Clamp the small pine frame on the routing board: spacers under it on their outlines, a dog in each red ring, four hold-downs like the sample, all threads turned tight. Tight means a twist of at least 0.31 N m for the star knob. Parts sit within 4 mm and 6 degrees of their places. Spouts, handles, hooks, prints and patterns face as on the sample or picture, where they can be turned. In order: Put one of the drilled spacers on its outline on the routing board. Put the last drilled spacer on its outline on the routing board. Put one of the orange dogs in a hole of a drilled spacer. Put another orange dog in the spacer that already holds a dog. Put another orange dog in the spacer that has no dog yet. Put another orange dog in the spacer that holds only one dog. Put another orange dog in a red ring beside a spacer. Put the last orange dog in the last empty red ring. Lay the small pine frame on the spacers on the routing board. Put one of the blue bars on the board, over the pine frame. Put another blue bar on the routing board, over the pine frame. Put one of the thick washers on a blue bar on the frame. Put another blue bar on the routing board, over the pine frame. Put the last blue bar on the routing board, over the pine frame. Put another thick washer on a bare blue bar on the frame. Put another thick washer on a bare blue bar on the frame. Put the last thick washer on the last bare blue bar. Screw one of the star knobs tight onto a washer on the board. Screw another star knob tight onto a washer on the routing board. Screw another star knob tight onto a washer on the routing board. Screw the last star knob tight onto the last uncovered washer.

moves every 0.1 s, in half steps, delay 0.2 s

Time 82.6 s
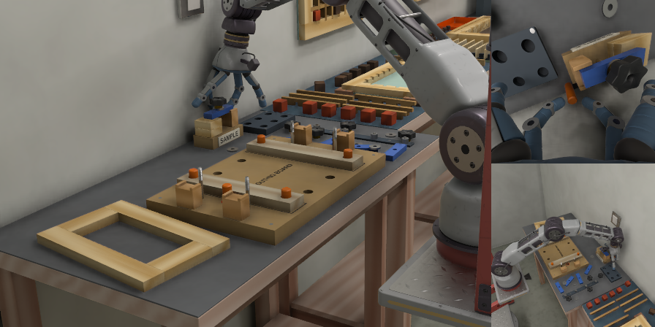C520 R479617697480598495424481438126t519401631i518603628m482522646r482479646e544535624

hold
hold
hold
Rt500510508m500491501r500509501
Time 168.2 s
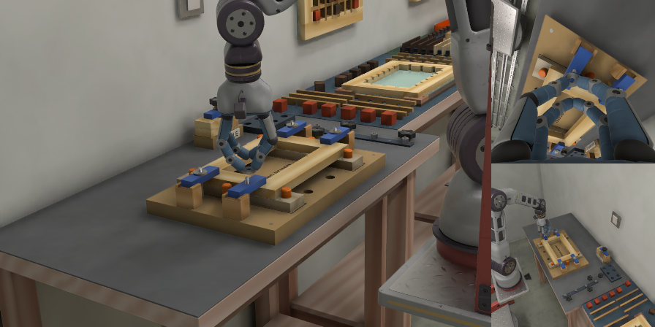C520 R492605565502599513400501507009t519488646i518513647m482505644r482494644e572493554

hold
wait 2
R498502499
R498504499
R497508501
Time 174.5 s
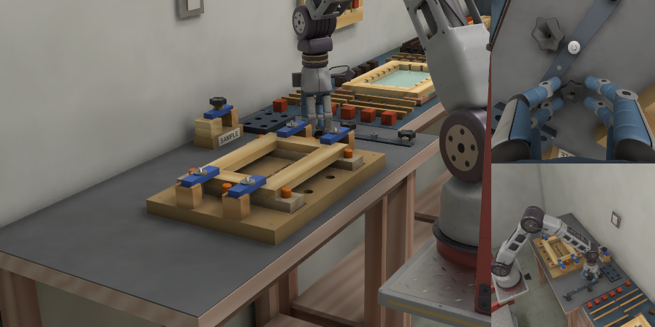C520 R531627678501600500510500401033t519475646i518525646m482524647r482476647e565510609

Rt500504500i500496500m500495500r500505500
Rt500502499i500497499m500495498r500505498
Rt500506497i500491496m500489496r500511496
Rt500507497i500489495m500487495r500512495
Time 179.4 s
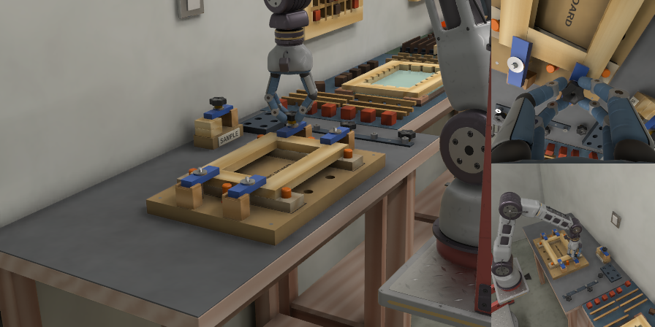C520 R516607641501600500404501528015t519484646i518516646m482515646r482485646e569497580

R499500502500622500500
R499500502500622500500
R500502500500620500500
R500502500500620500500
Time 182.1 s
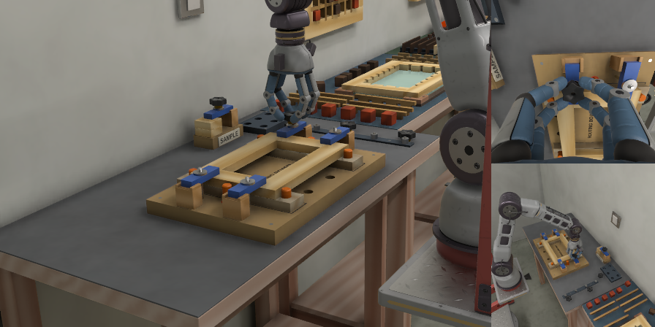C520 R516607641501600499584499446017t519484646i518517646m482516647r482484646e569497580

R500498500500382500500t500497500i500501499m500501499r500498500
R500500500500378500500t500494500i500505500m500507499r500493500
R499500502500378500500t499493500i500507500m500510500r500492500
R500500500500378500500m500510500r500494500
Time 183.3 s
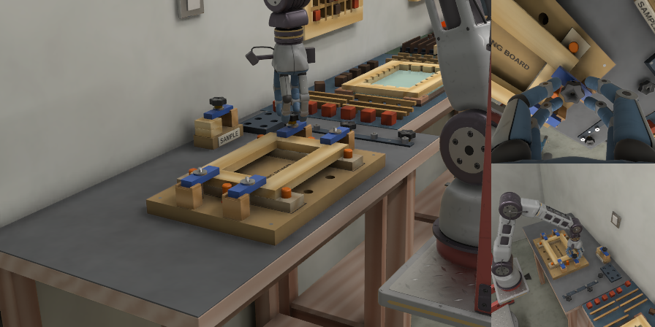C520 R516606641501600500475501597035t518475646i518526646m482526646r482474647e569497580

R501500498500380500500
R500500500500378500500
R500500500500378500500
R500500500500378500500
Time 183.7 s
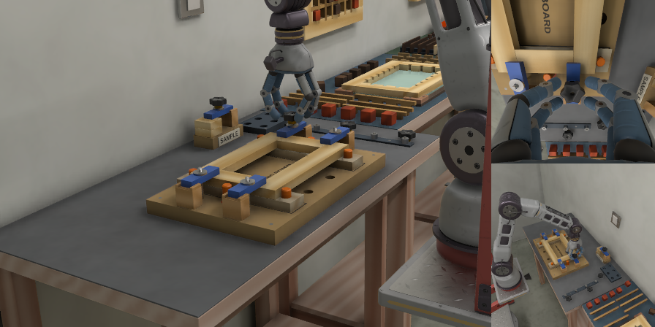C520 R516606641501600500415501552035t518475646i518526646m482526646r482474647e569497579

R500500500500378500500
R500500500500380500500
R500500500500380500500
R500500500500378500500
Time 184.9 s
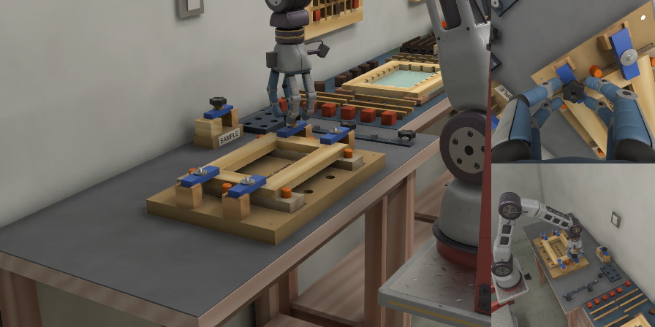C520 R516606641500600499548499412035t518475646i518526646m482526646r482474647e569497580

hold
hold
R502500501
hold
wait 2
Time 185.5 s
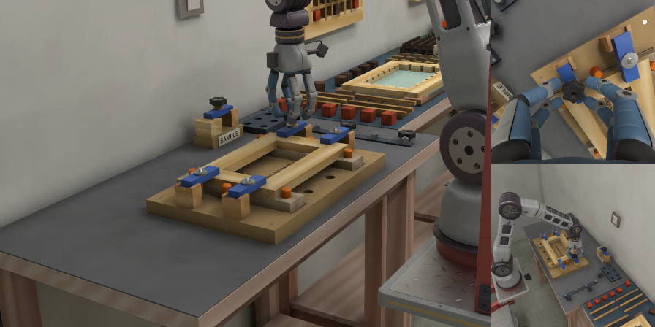C520 R516606641500600499550499413035t518475646i518526646m482526646r482474647e569497580

R500500500500504500500t500502500i500497500m500497500r500504500
R500500500500510500500t500506500i500494500m500493500r500507500
R500500500500526500500t500509500i500491500m500490500r500510500
R500500500500544500500t500510500i500489500m500490500r500505500
R500500500500576500500t500504500i500496500m500495500r500506499
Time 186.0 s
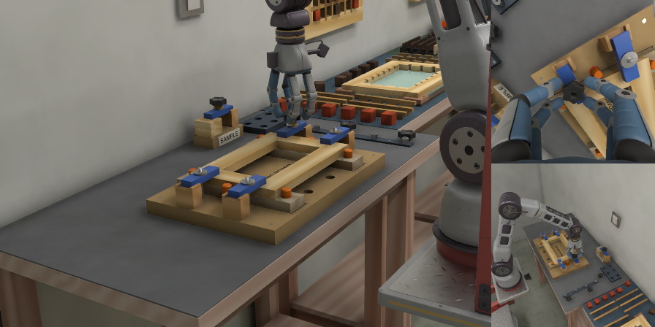C520 R516606641500600499547499412030t518477646i518524646m482523646r482477647e569497580

R500500500501602498500t500500499m500498499r500503499
R500502500501616498500t500504498i500494497m500492496r500509497
R500502500500620500500t500509497i500487495m500485494r500514495
R500500500500622500500t500512496i500485494m500482493r500517493
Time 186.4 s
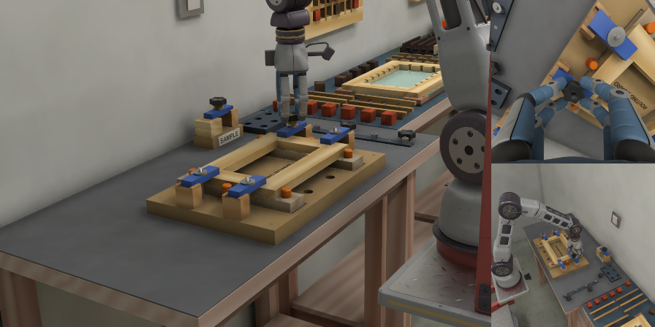C520 R516606641501600500497500400019t518483647i518518647m482518647r482483647e570497580

R499500502500620500500m500483494
R499500502500620500500t500510496r500515494
R499500502502620501500
R500500500500620500500
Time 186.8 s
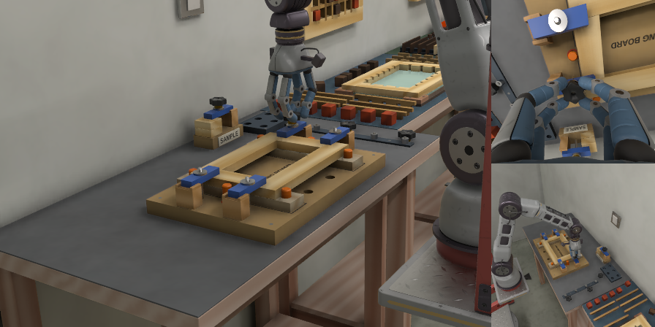C520 R516607641501600500422500437015t519485646i518516646m482516646r482485646e569497580

R499500502500620500500
R499500502500622500500
R499500502500622500500
R499500502500620500500
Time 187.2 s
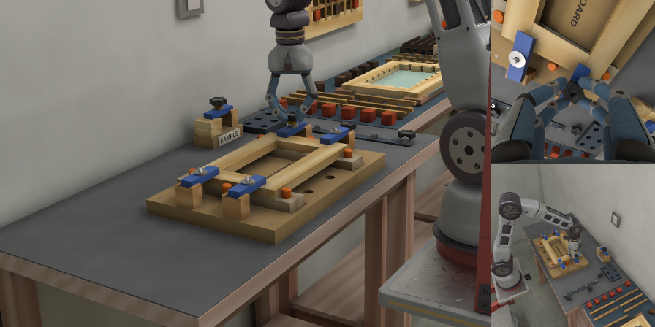C520 R516607641501600499402501519015t519485646i518516646m482516646r482485646e569497580

R499500502501620498500
R499500502501620498500
R499500502502620501500
R499500502502620501500
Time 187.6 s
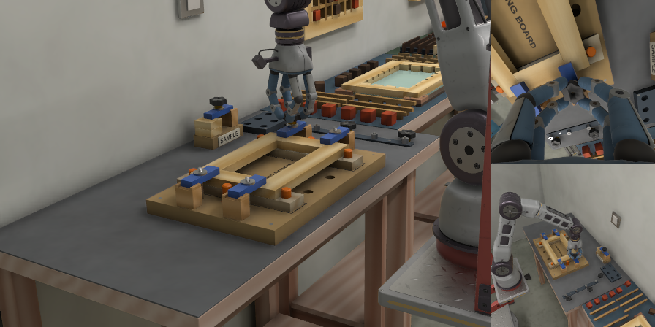C520 R516607641501600499442501582015t519484646i518516646m482516646r482485646e569497580

R499500502502620501500
R499502502500620500500
R499502502500620500500
R499500502500622500500
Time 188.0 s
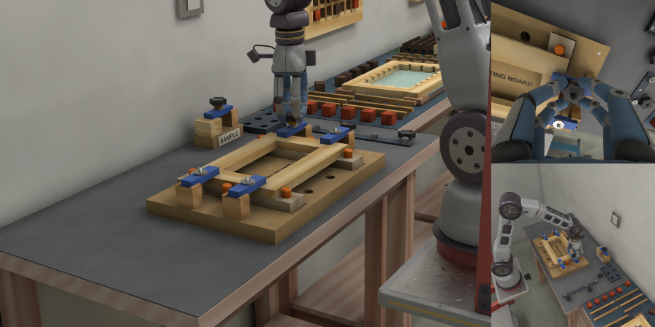C520 R516607641501600499525501597015t519485646i518515645m482516646r482485646e569497580

R499502502501622498500
R499502502501620498500
R499502502500620500500
R501502503502620501500
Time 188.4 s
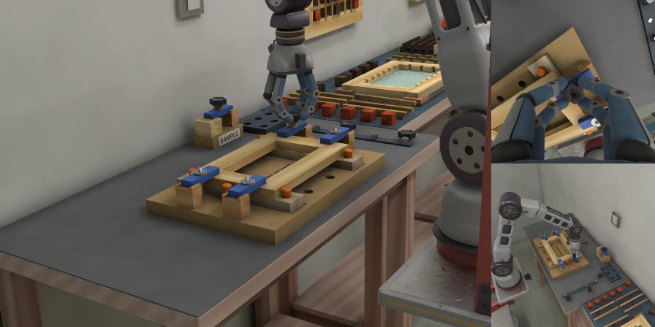C520 R516607641501600499594500533015t519485646i518515645m482516646r482485646e569497580

R501502503501612498500
R499502502501572498500
R499502502500528500500
hold
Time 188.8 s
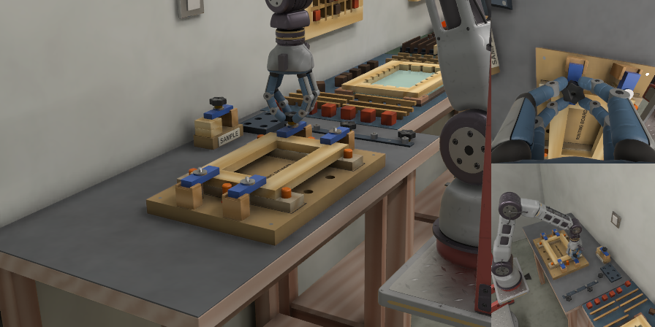C520 R516607641501600499587499451015t519485646i518516645m482516646r482485646e569497580

hold
R500500500500500500500
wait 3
R499502502500496500500t499506498i501492497m501490497r501509497
R501502503500492500500t500501500i500499500m500498500r500502500
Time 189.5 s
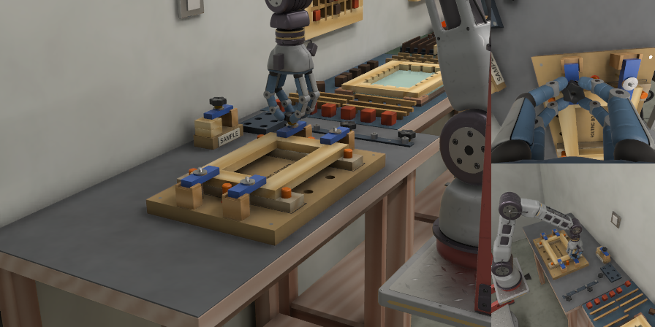C520 R516607641500600499580499440015t519485646i518516646m482516646r482485646e569497580

R502502501500482500500t500499500i500501500m500501500r500499500
R502502501500466500500
R500502500500430500500t500499500r500500499
R500502500500398500500t500499500i500500499m500501500r500500499
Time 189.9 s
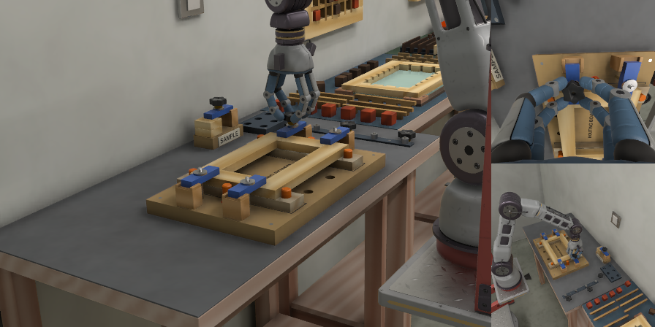C520 R516607641500600499584499445018t519484646i518518646m482517647r482484647e569497580

R500502500500382500500t500495500i500503500m500504500r500497500
R502500501500380500500t500491500i500508500m500509500r500491500
R500500500500378500500t499493500m500510500r500491500
R500500500500378500500i500505501m500505500r500494500
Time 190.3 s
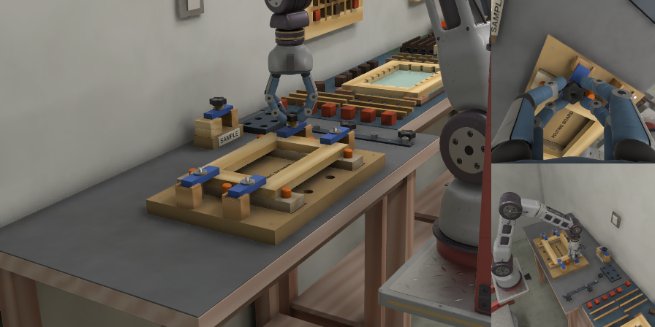C520 R516607641501600499600499507021t519482646i518519646m482519647r482481646e569497580

R500500500500378500500t499499501m500501500r500498501
R500500500499378502500r500501500
R500500500499378502500m500499500r500501500
R500500500500380500500
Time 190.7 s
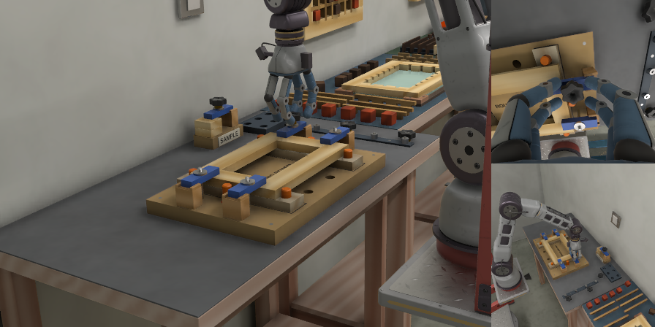C520 R516607641501600500558500581035t518475646i518526646m482527647r482473646e569497580

R500500500500380500500
R500500500500378500500
R500500500500378500500
R500500500500378500500
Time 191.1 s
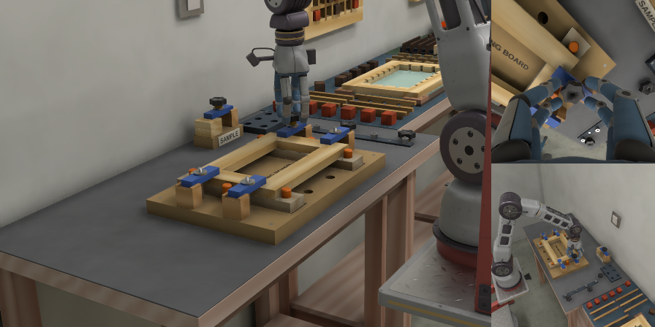C520 R516607641501600500475501597035t518475647i518526647m482526647r482474647e569497580

R500500500500380500500
R500500500500380500500
R500500500498378499500
R500500500498378499500
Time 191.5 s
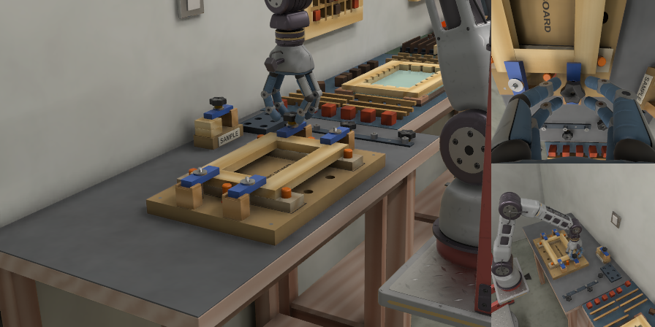C520 R516607641501600500409501542035t518475647i518526647m482526647r482474647e569497580

R500500500500378500500
R500500500500378500500
R500500500500380500500
R500500500500380500500
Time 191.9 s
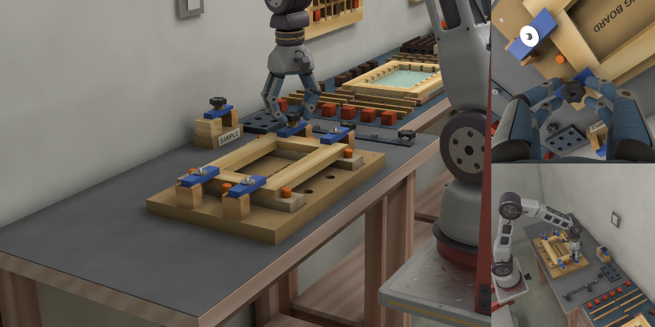C520 R516607641501600500410501457035t518475647i518526647m482526647r482474647e569497580

R500500500500378500500
R500500500500378500500
R500500500500378500500
R500500500500386500500
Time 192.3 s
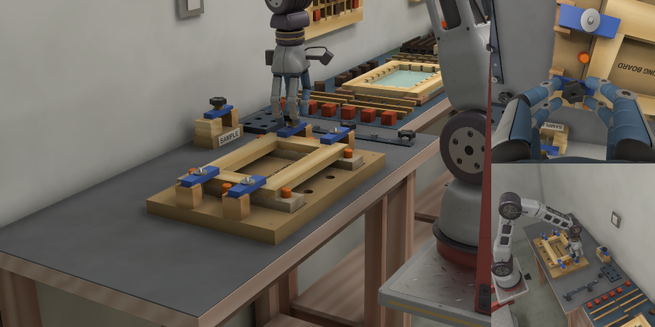C520 R516607641501600500476500403035t518475647i518526647m482526647r482474647e569497580

R500500500500428500500
R500500500500472500500
hold
hold
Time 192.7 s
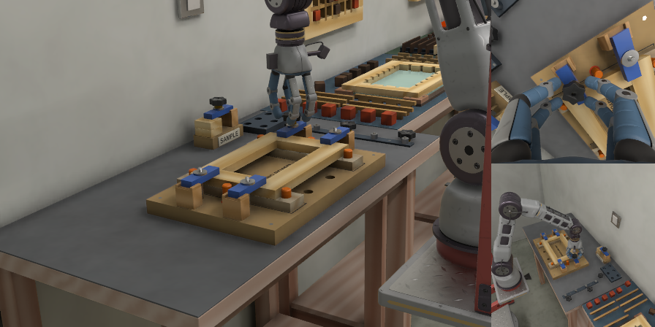C520 R516607641501600500548499412035t518475647i518526647m482526647r482474647e569497580

R500500500500506500500t500503500i500498500m500498500r500502500
R500500500500512500500t500506500i500495500m500495500r500505500
R500500500500526500500t500509500i500491500m500492500r500508500
R500500500500544500500t500506500i500489500m500490500r500510500
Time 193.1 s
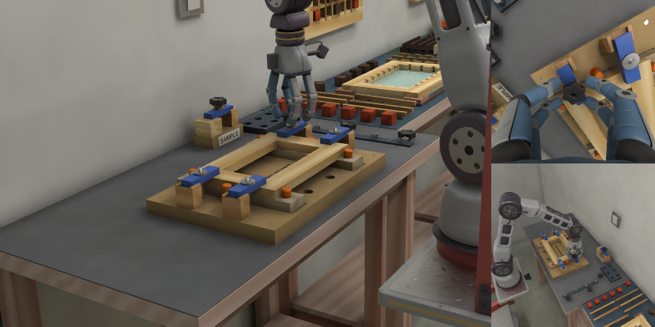C520 R516607641501600500549499413034t518475647i518526647m482526647r482474647e569497580

R500500500500574500500t500506500i500495500m500495500r500505500
R500500500500602500500t500501500i500499500m500499500r500505500
R500500500500616500500t500504498i500495498m500495498r500504498
R500500500500620500500t500508496i500488495m500488495r500510496
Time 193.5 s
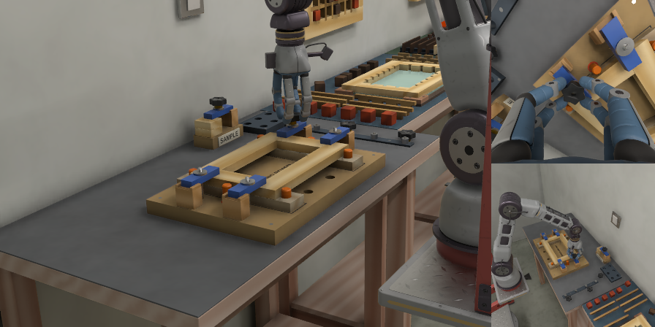C520 R516607641501600500518500402018t518483647i518517647m482519647r482483647e569497580

R500500500500622500500t500512495i500482493m500482493r500515494
R499500502500620500500t500512495m500482493r500515494
R499498502500620500500
R499498502500620500500m500484494
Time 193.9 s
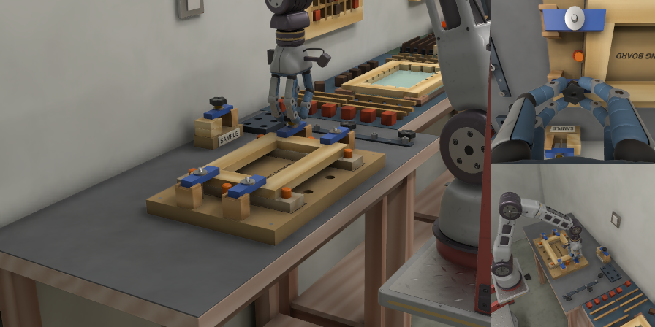C520 R516607641501600500437500422015t518485646i518516646m482517646r482484646e569497580

R499498502500620500500
R499498502500620500500
R499498502500622500500
R499498502501622498500
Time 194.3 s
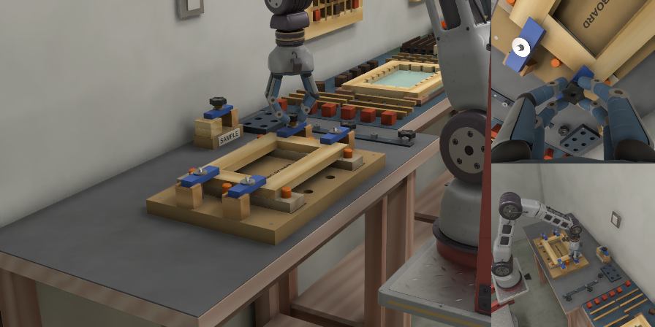C520 R516607641501600499400501497014t519485646i518515646m482516646r482485646e569497580

R499498502501620498500
R499498502502620501500
R501498503502620501500
R501498503500620500500
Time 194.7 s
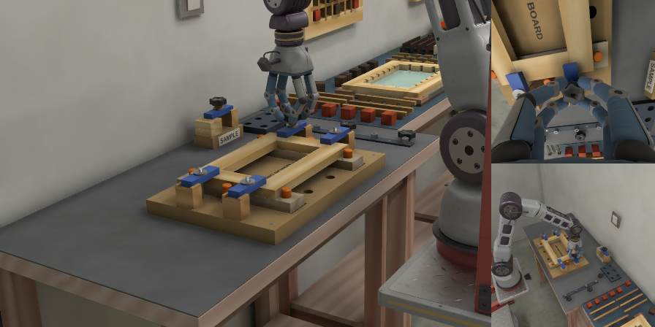C520 R516607641502600499426502567014t519485646i518515646m482516646r482485646e569497580

R501498503500620500500
R499498502500620500500
R500498500501622498500
R500498500501622498500
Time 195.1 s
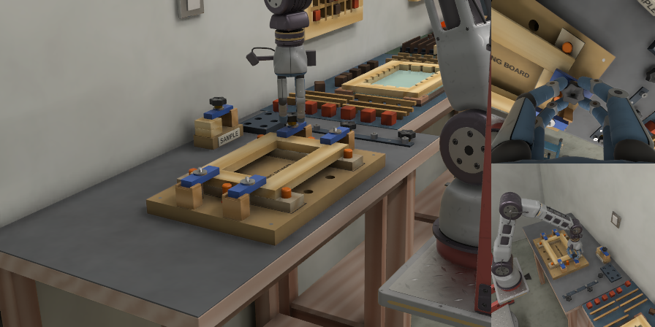C520 R516607641501600499514501599014t519484646i518515646m482516646r482484646e569497580

R502498501503620499500
R502498501502620501500
R500498500500620500500
R499498502500620500500
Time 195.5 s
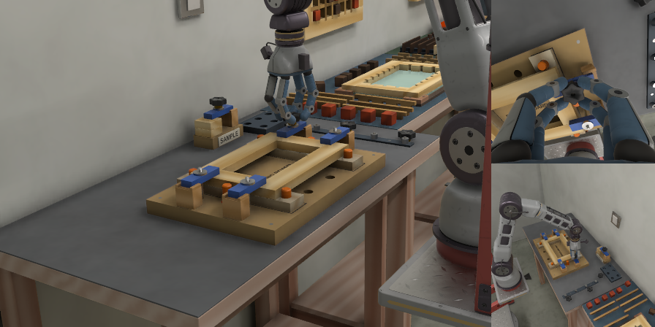C520 R516607641501600499579500562014t519485646i518515646m482516646r482484646e569497580

R499498502500620500500
R500498500500612500500
R500498500500572500500
R499498502500528500500
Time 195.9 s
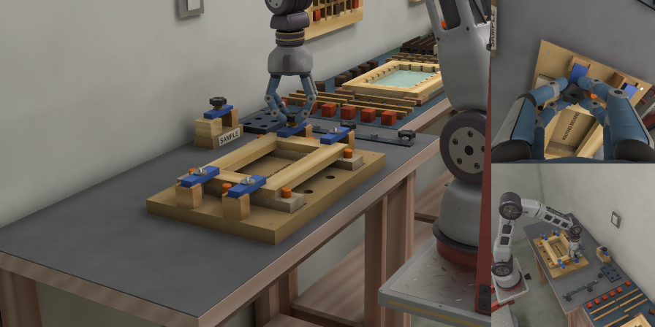C520 R516607641500600499595499469014t519485646i518515646m482516646r482484646e569497580

hold
hold
R500498500500496500500t500508497i500488496m500488496r500512496
R500498500500492500500t500503499i500496499m500496499r500504499
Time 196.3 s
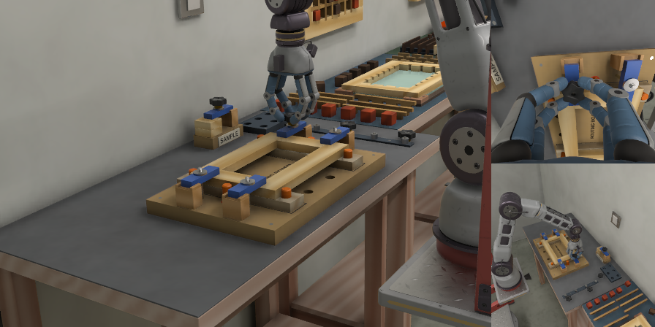C520 R516607641500600499580499441014t519485646i518515646m482516646r482485646e569497580

R500498500500482500500t500499500i500500499m500501500r500499500
R500500500500466500500i500500499
R500500500500432500500t500499500i500500499m500501500
R500500500500398500500t500499500r500500499
